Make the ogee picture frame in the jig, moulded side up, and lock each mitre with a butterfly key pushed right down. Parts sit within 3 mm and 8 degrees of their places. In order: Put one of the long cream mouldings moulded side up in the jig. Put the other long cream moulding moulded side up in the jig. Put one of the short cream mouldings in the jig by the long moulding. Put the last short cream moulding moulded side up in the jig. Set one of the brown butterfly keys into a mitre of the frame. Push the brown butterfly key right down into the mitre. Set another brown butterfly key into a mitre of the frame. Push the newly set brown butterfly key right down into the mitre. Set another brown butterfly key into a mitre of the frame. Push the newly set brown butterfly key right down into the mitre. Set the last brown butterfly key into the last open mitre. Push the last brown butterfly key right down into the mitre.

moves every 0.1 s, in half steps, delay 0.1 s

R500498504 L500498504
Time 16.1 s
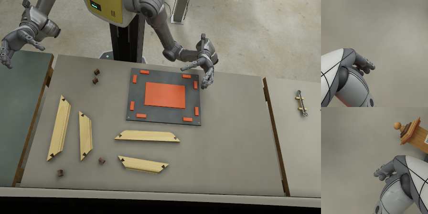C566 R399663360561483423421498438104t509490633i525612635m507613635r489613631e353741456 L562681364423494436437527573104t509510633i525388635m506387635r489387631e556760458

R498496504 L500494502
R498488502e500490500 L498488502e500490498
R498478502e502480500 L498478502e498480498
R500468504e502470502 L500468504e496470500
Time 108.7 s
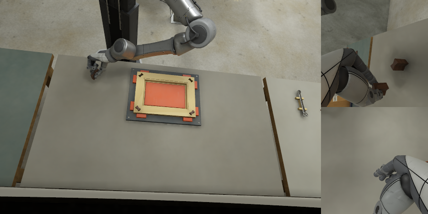C566 R374604367555483418417498445104t509490633i525612635m507613635r489613631e335681467 L448725381468579448584499446000t517460634i517440635m507452570r489455561e559643388

L516486506500502502500t502476490i504524489r500499499
L538476511500506502500t502475490i505525489
L568480515500510500500t502475490
L594490520500512500500t502475490
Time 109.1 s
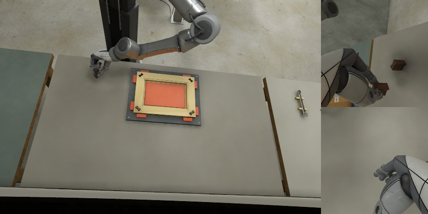C566 R373604367555483418417498445104t509490633i525612635m507613635r489613631e335681467 L453722382466579449583500444000t517459634i518441635m507451568r489454560e563639391

L606498522500512502500t502475490
L608500524500514502500t502475489i505525488r500499500
L606500522500514502500t502476490m500500499
L602500520500512500500t502476490
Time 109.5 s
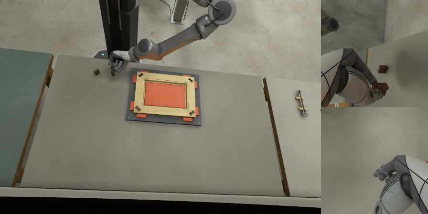C566 R374604367555483418417498445104t509490633i525612635m507613635r489613631e335681467 L475721387460579453577501436000t517459634i517440636m507451568r489453560e578633410

L596500518498510500500t502475489
L588500517498510500500t502475489
L578502515500510500500t502475489
L570504513500508500500t502476490
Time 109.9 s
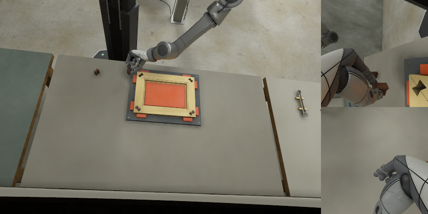C566 R374604367555483418417498445104t509490633i525612635m507613635r489613631e335681467 L494721391456579457571502430000t517459634i517440635m507451567r489453560e586625426

L560506511500506500500t502476490
L548510511500506500500t502476490
L530516509t502475490
L514522506t502475490
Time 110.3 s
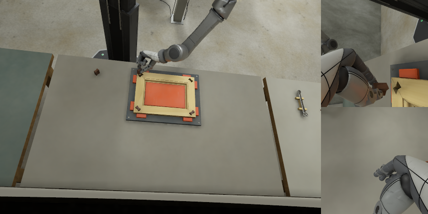C566 R374604367555483418417498445104t509490633i525612635m507613635r489613631e335681467 L506723393453579460568503426000t517459634i517441635m507451567r489453560e588621432

L504520504t502476490
L502512502t502475489
L500504502t502475489
Lt502475489
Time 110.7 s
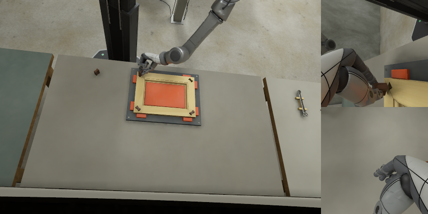C566 R374604367555483418417498445104t509490633i525612635m507613635r489613631e335681467 L507727393453579460568502426000t517459634i517441635m507451567r489453560e588624433

Lt502476490
Lt502476490
L500500502500502500500t502476490
L500502502502504500500t502476490
L500506502504506500500t502476490
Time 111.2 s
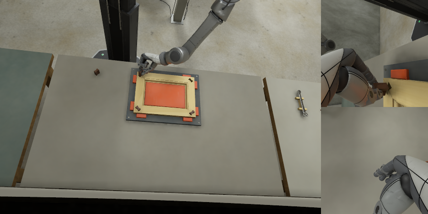C566 R374604367555483418417498445104t509490633i525612635m507613635r489613631e335681467 L507727393453579460567503426000t517459634i517441635m507451567r489453560e588625433

L496508502t502476490
L492508502t502476490
L496510502t502476490
L500510504t502476490
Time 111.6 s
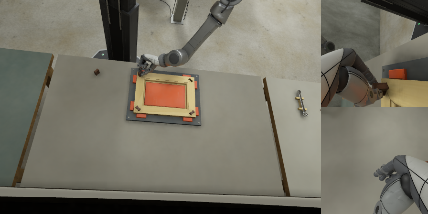C566 R374604367555483418417498445104t509490633i525612635m507613635r489613631e335681467 L506729393452579463565504424000t517459634i517441635m507451567r489453560e587626431

L500508504t502476490
Lt502476490
L500502502t502476490
Lt502476490
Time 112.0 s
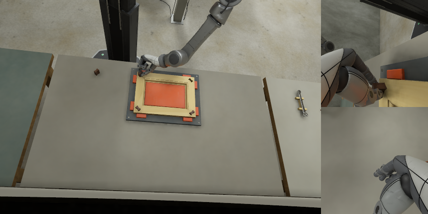C566 R374604367555483418417498445104t509490633i525612635m507613635r489613631e335681467 L506730393452579462565504424000t517459634i517441635m507451567r489453560e587628431

Lt502476490
L500506504500500506500t501476490
L500508504498500510500t501481493i504519492
L502508504498500508500t500494498i501507498
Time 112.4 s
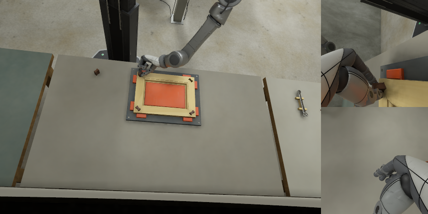C566 R374604367555483418417498445104t509490633i525612635m507613635r489613631e335681467 L506731393450578462565505424000t517459634i518441635m507451567r489453560e587629431

Lt500501500i499500500
Li496499500
Lt500501500
Li499500499
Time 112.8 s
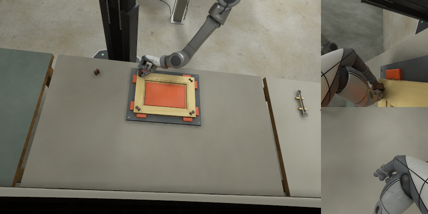C566 R374604367555483418417498445104t509490633i525612635m507613635r489613631e335681467 L506731393448576462565507424000t517461634i518438636m507451567r489453560e587631434

Lt499503500i499498499
Lt499506500i499495499m500501503r500501503
Lt499507500i499494499m500501505r500503506
Lt499507501i500496500m500501509r500503507
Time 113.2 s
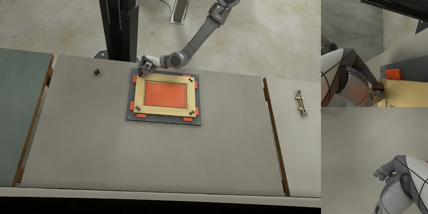C566 R374604367555483418417498445104t509490633i525612635m507613635r489613631e335681467 L506731393448576462565506424002t517462633i517436635m507452569r489454562e587631434

L500498500t499507501i500499500m499500506r500502507
L500486502498500498500t499507502m499500504r500501505
L498472502494500496500m500500502
L498462504492500494500t500499500m500500502r500500502
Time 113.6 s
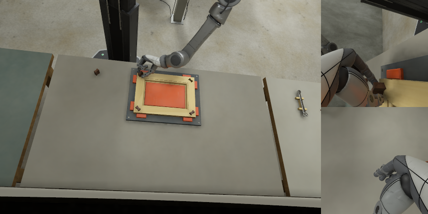C566 R374604367555483418417498445104t509490633i525612635m507613635r489613631e335681467 L506730393449577461565505424010t515469634i517433635m507453576r489457570e588630433

L498464506494500494500t501496500m500500502
L500476506m500500502
Lm500500502
Lm500500502
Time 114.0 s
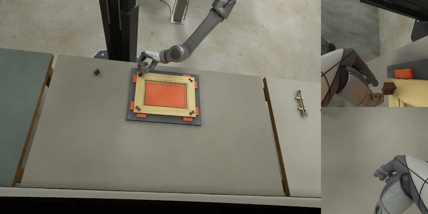C566 R373604367555483418417498445104t509490633i525612635m507613635r489613631e335681467 L506724393452577459565500424007t516466635i517433635m507453578r489457571e588622433

L500500502498500500500t501498500
Lt501494500i500503501
hold
Lt501494500i500504500
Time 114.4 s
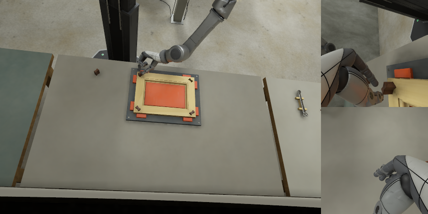C566 R374604367555483418417498445104t509490633i525612635m507613635r489613631e335681467 L507724393451577458565500424003t516462635i517434636m507453580r489457571e589622434

Lt501495500i501506500
Lt501495500i501506500
Lt501495500i501506500
Lt500498499
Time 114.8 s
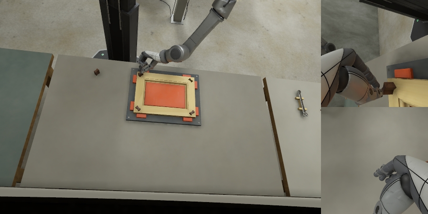C566 R374604367555483418417498445104t509490633i525612635m507613635r489613631e335681467 L506724393451577458565500424000t517456635i518440636m507453580r489457571e589622434

Lt501492497i501510497m500500499r500500499
L498506502t502483494i503518493m500500497r500500497
L498516502t502481493i503519492m500500496
L500522502t501490497i502510496r500500497
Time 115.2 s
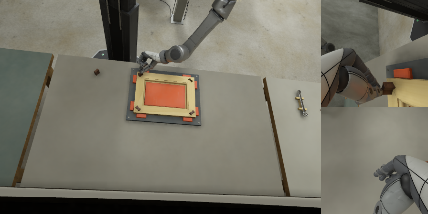C566 R374604367555483418417498445104t509490633i525612635m507613635r489613631e335681467 L506725393451577458565500424000t518454634i518443636m507453578r489456569e588623434

L500522504t500497499i499504499m500500497r500500497
L500524502t503488495i500512495m500500497r500500497
L500522502t503486495i502516494m500500497r500500497
L500516502t501491497i501510496m500500497r500499498
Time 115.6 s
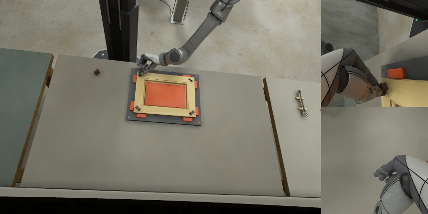C566 R374604367555483418417498445104t509490633i525612635m507613635r489613631e335681467 L506729393451576458565500424000t518454634i518443636m507453574r489456566e588627434

Lt500493498i500508497m500500499r500499500
Lt501492498m500500501
Lm500500503r500500502
L500510500
